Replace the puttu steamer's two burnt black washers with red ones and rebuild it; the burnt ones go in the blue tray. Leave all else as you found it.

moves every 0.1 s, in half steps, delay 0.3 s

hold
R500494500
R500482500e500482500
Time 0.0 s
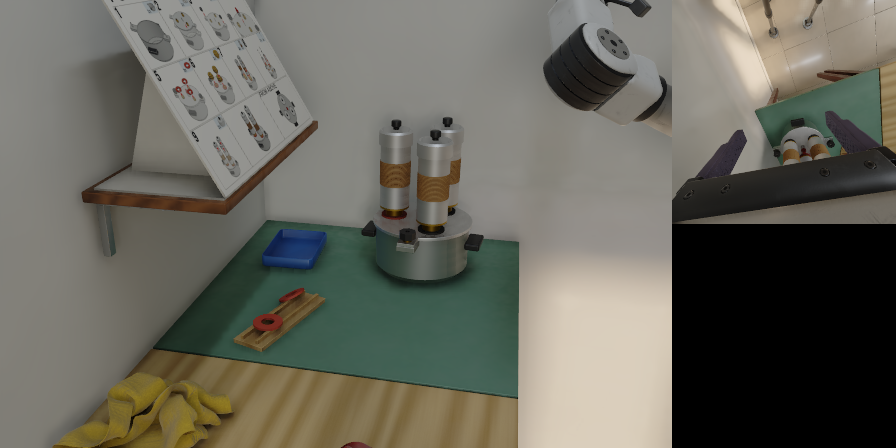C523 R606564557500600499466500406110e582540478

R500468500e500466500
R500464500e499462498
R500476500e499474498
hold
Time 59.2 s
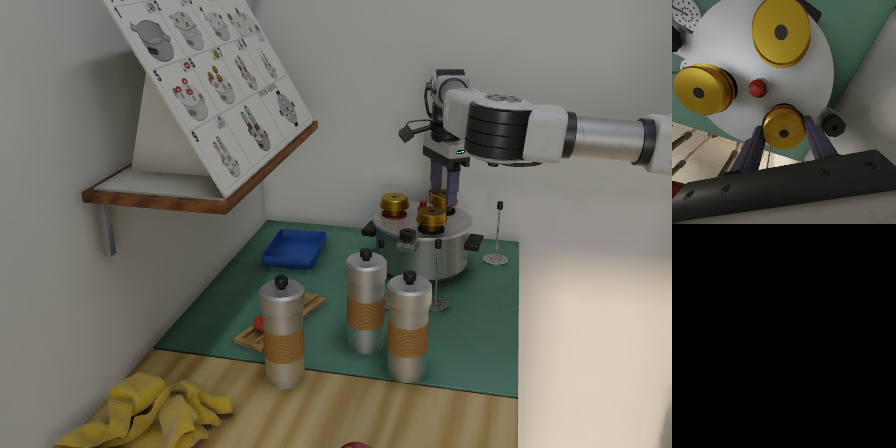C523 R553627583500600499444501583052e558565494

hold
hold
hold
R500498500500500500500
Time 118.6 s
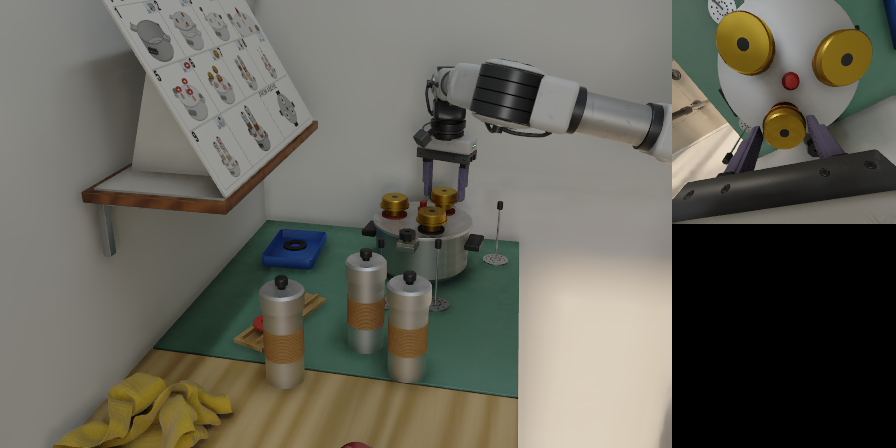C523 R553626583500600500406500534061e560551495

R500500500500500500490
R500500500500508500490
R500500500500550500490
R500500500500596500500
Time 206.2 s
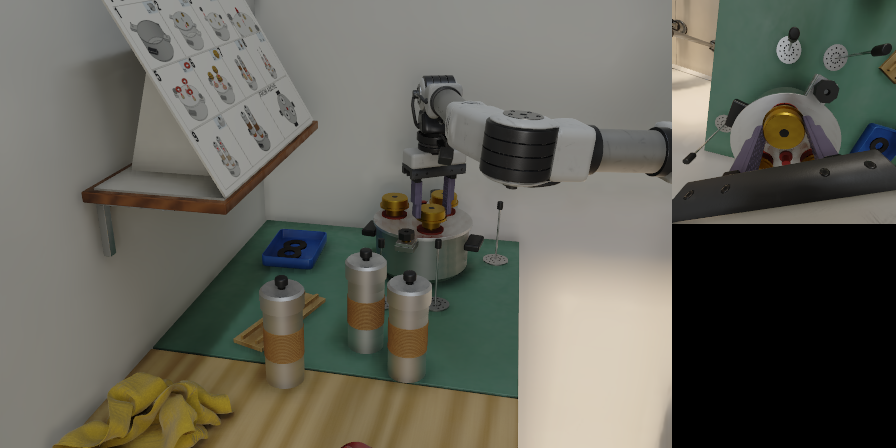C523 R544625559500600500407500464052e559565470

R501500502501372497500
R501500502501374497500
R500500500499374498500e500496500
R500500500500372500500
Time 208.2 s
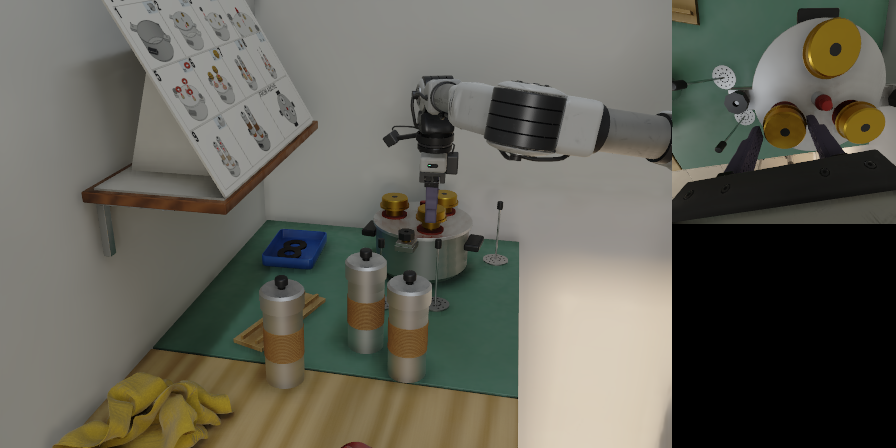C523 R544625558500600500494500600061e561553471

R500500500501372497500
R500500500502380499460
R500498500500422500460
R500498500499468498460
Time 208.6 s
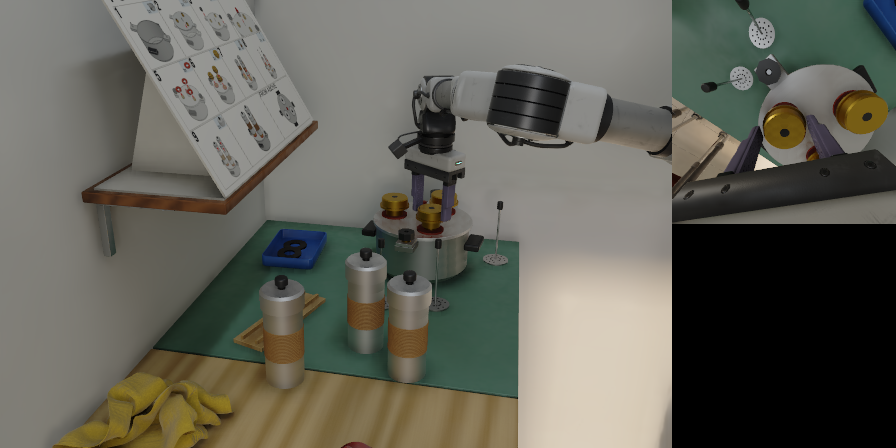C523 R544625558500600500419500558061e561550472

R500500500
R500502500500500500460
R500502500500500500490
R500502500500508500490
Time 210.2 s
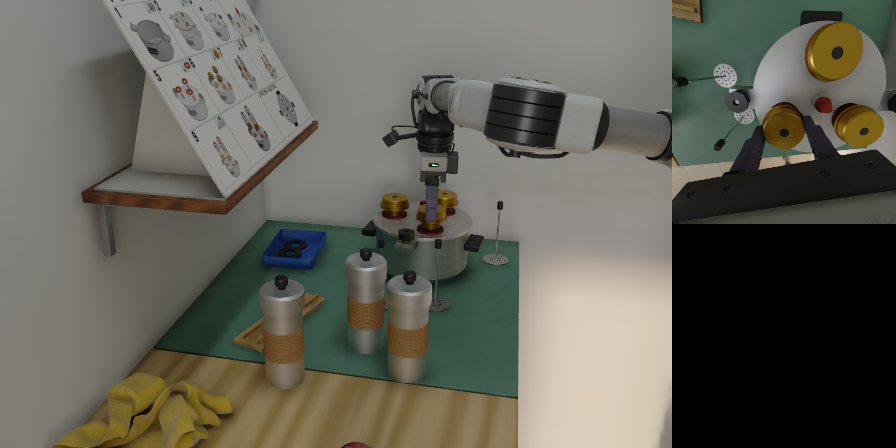C523 R544625559500600500535500594052e560556471

R501502497500628500500
R501502497501628502500
R500502496501628502500
R500502496499628503500
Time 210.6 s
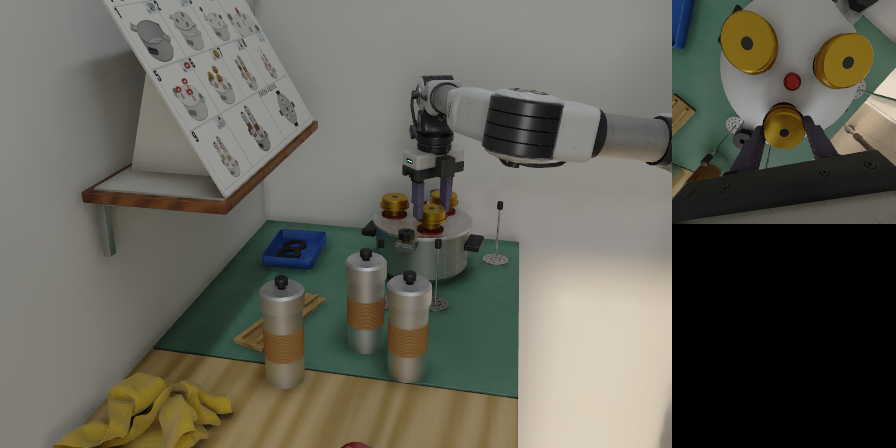C523 R544625559501600500595499532052e560560471

R500502496499630503500
R498502496500630504500
R498502496500628504500
R498502496502628504500
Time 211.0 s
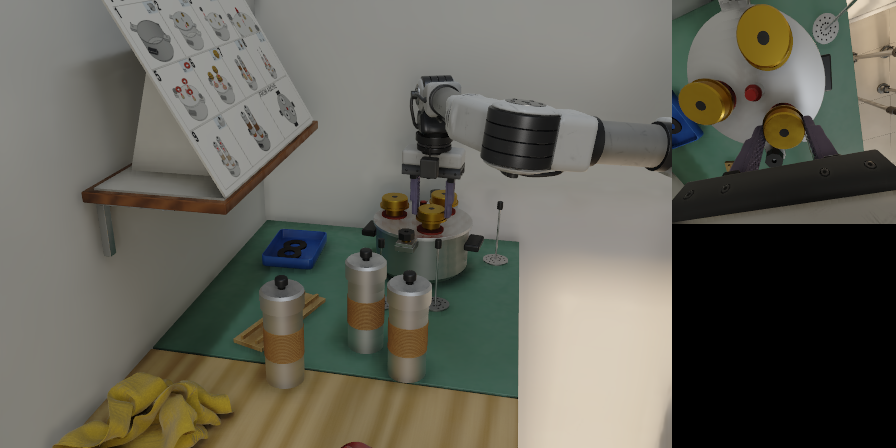C523 R544626559501600500584499446052e559562470

R498502496501628502500
R498502496501628502500
R496502497501628502500
R497502499501628502500
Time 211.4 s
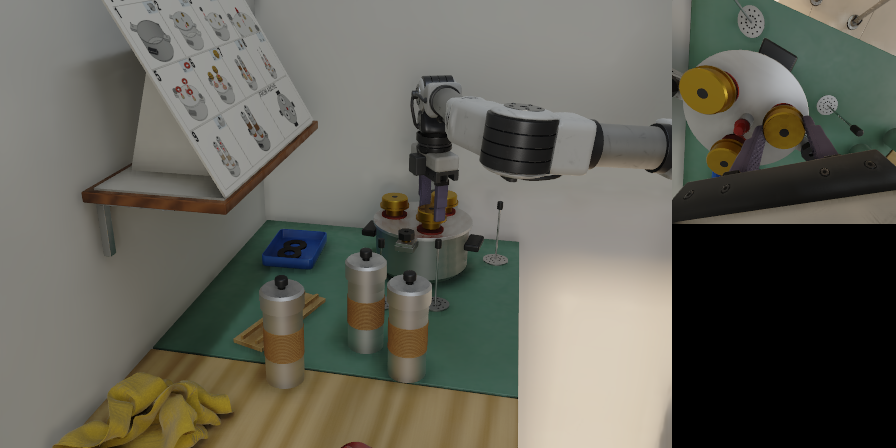C523 R544626559501600499511499401052e559563471

R497500499501628502500
R497500499503620501500
R497500499503578501500
R499500498501534502500
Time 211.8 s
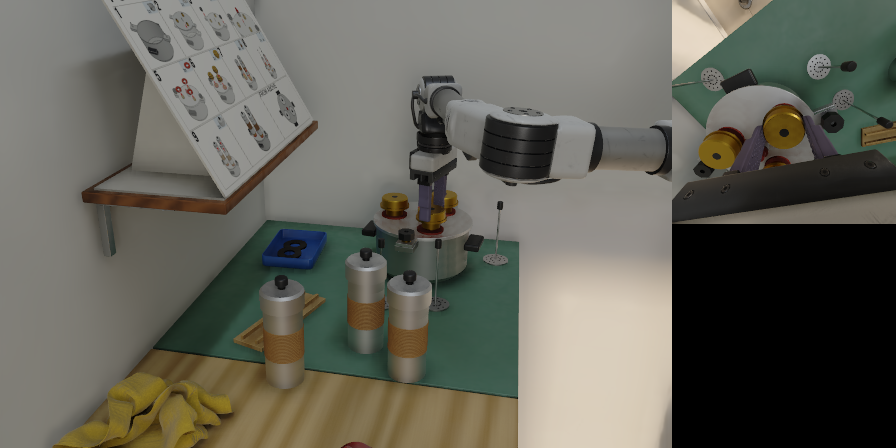C523 R544626559500600499430499429052e559565471

hold
hold
R499500498500498500510
R499500498500498500509
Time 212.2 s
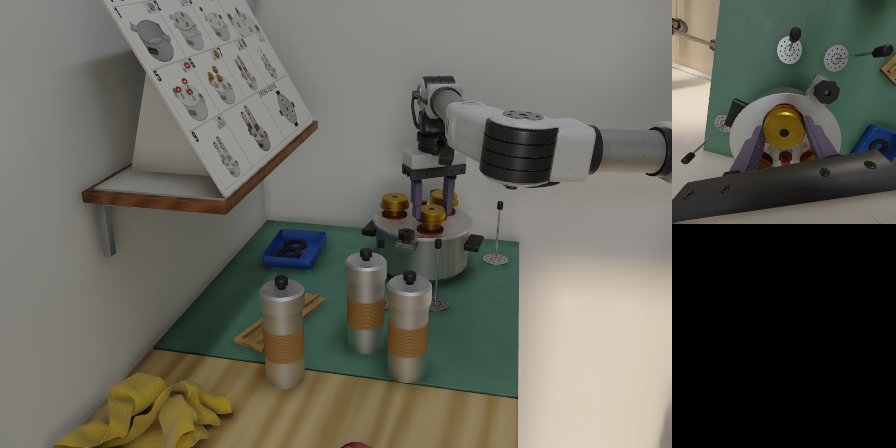C523 R544626558500600499405500468052e559565470

hold
R500500500
R501500502500492500500
R501500502500450500500
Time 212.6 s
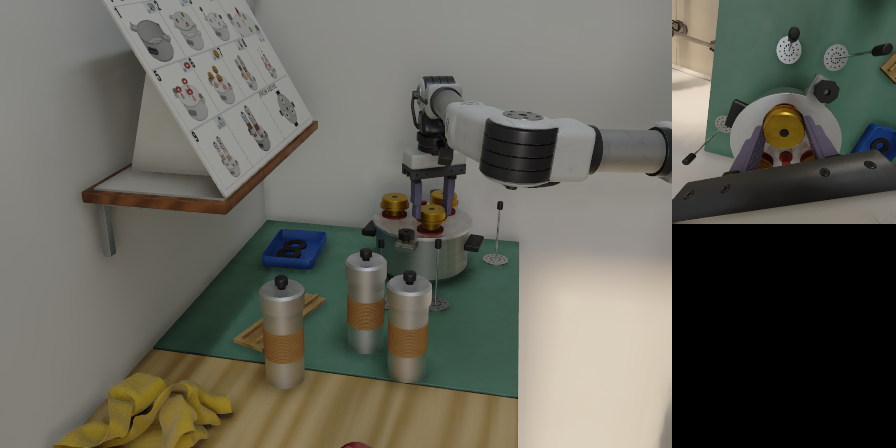C523 R544626558500600499405500468063e559565470

R500500500500404500500e500502500
R500500500502378499500
R500500500502374499500
R500500500500374500500
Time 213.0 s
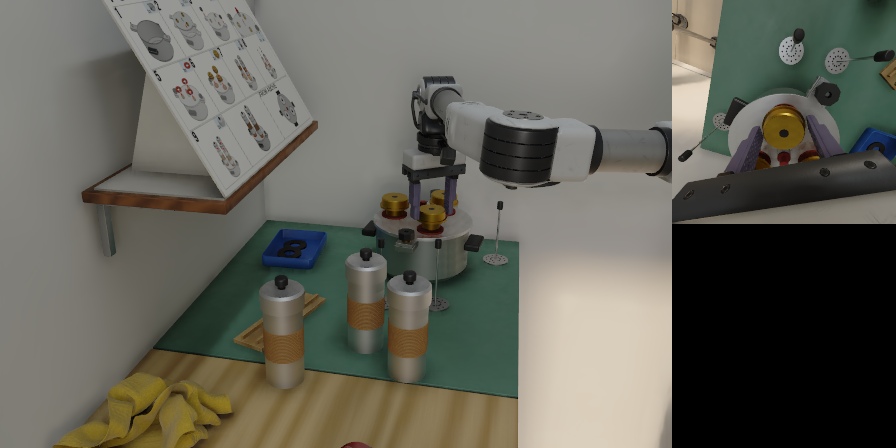C523 R544626558500600499415499448061e559565470

R500500500499374498500
R500500500501372497500
R500500500501372497500
R500500500500372500500
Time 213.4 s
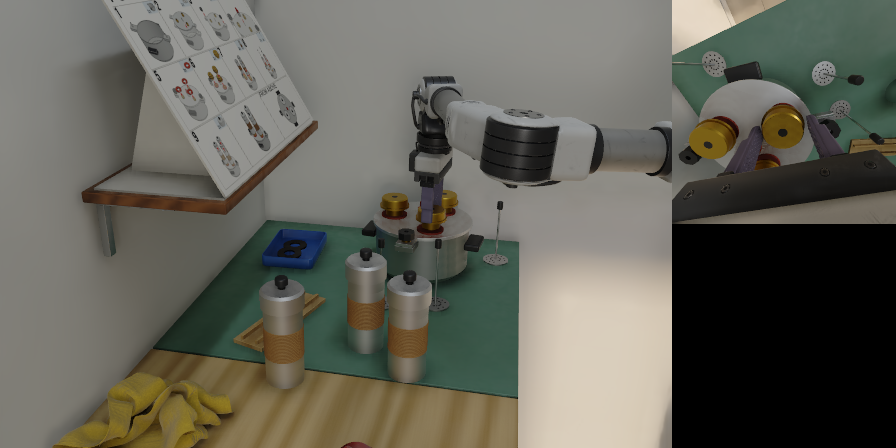C523 R544626558499600499485499401061e559564470

R500500500500372500500e500496500
R500500500502372499500
R500500500501374497500
R500500500501374497500
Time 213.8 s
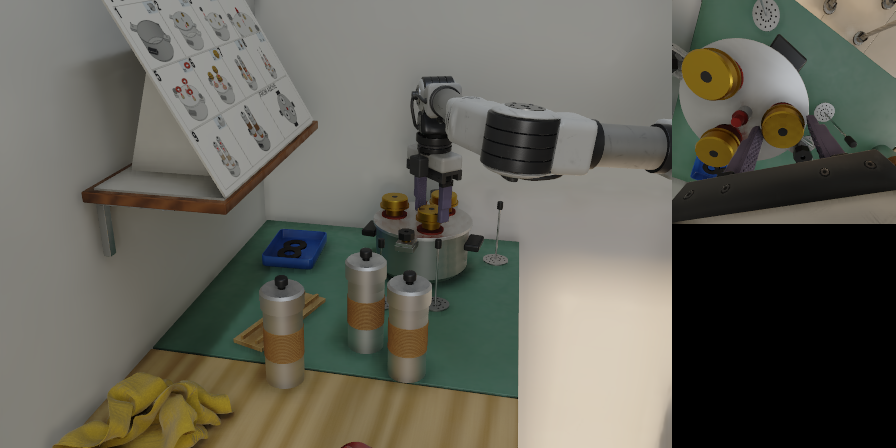C523 R544626558500600499568500427061e559562470

R501500502500372500500
R500500500500372500500
R500500500500374500500
R499500498501374497500
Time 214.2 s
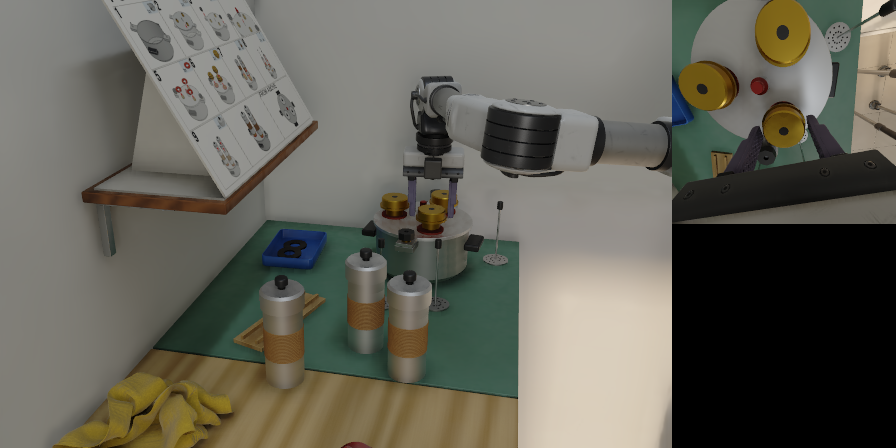C523 R544626558501600500600499507061e560560470

R500500500501372497500
R500500500500372500500
R501500502500372500500e503486501
R501500502500372500500
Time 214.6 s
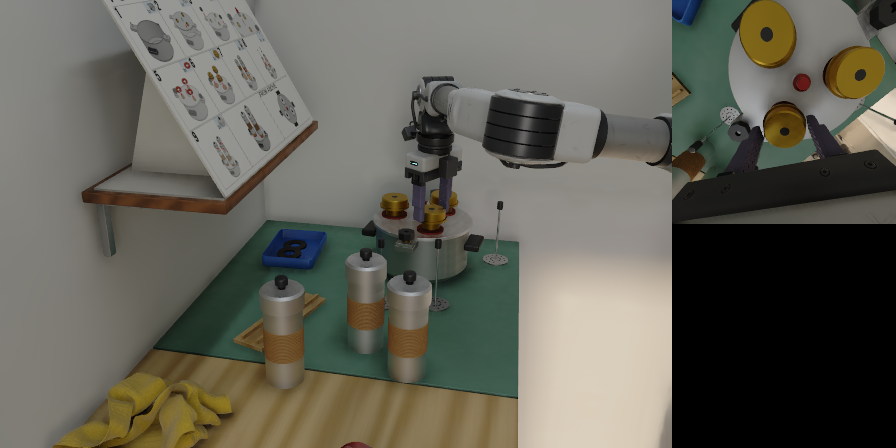C523 R544626558501600501558499582061e560557470

R500500500501372497500
R500500500501374497500
R500500500500374500500
R500500500500374500500
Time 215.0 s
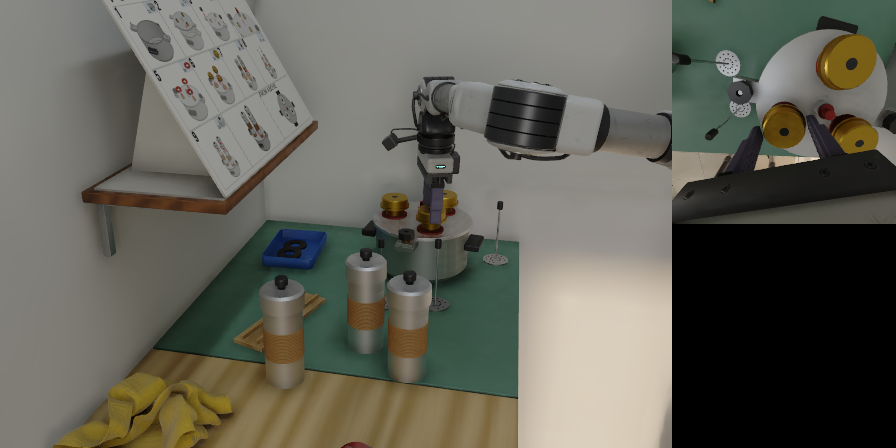C523 R544626559500600500461500592061e561553471

R500500500499380498460e504484503
R500500500501422497460
R500500500500468500460
R500500500500494500460
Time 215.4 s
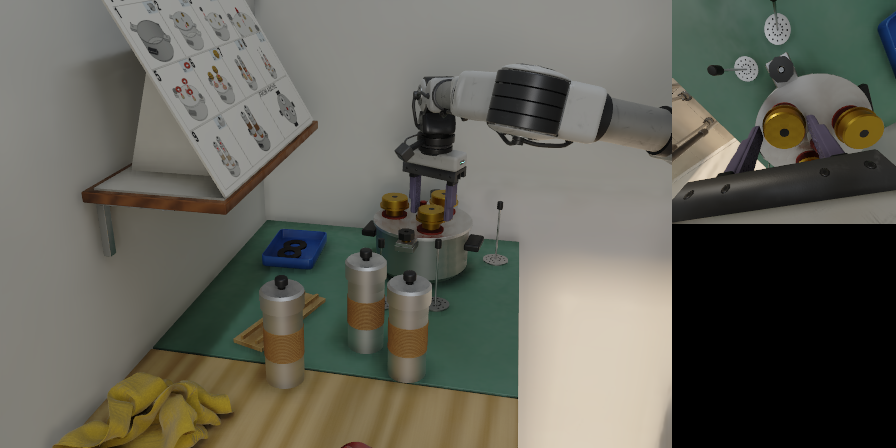C523 R544626559499600500405499530061e561549472

R500500500500508500490
R500500500500550500490
R500500500500596500490
R500500500499622503500
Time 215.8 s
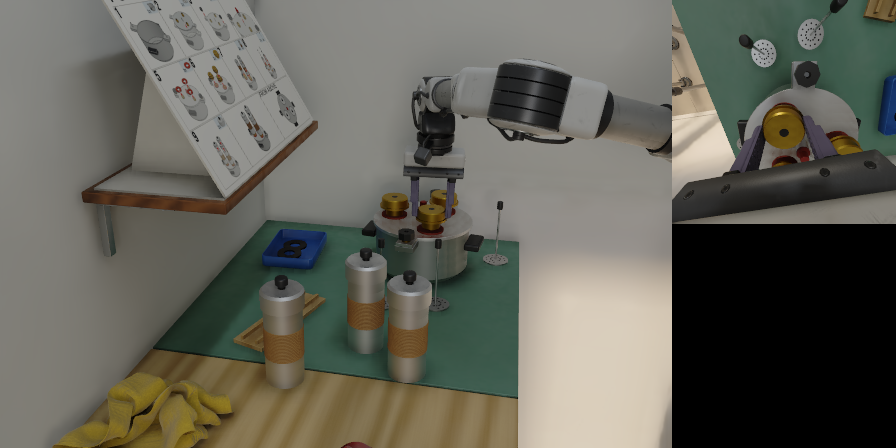C523 R544626559500600500401500516052e561549472

R500500500499626503500
R500500500501628502500
R499500498501628502500
R499500498501628502500
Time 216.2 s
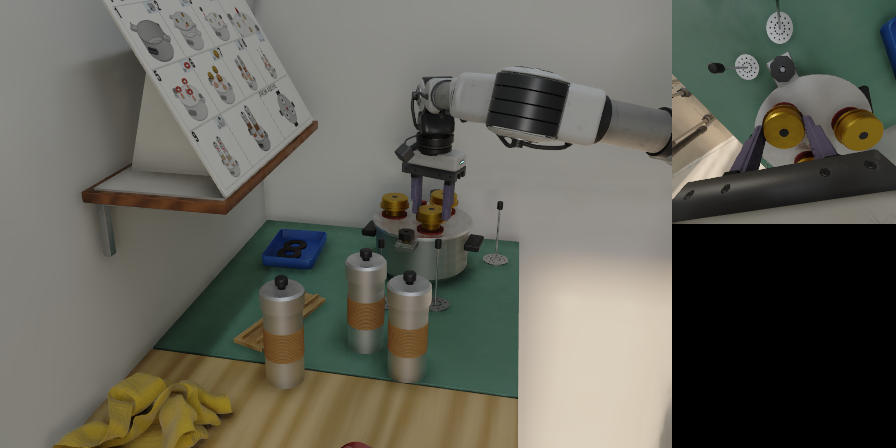C523 R544626559500600500432500573052e561553471

R501500497501626502500
R502500499502626504500
R501500497501628502500
R501500497501628502500
